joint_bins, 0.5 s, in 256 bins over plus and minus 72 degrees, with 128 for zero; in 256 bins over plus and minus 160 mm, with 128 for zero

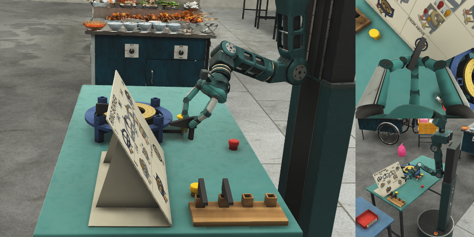R joints -5 -17 128 48 -76 77, 402 122 143, 62 16 -77, 13 -99 -10, 7, tips 0 -18 154, 8 4 150, -8 4 150. Torso joints 776. Base. Camera 848 1333 614, -30 -89 -34, -95 30 5

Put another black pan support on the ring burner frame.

140 130 135 94 141 174 0 128 128 128 129 127 128 127 127 128 128 128 128 128
